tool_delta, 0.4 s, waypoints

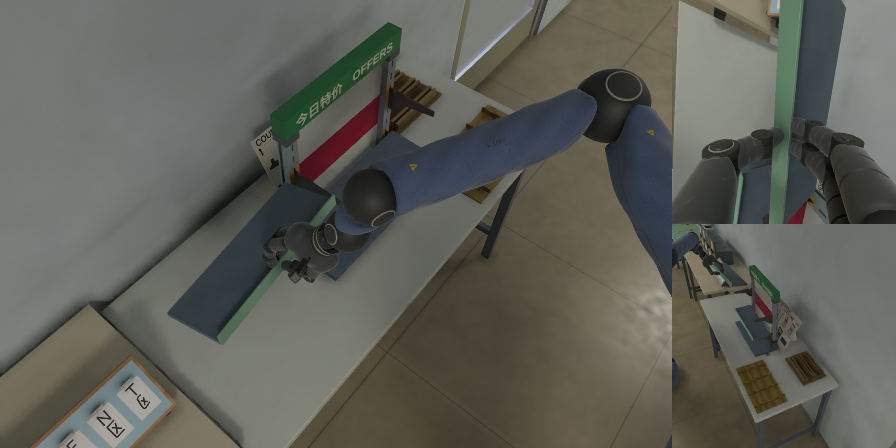R -115 1001 618, -49 83 27, -70 -56 45, 2, tips 0 -11 175, 15 14 179, -15 13 179. Base. Camera 1399, -1 81 58, 100 1 0

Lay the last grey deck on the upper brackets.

R413449389500501500498t500519491i500478489m500479490 B500500500
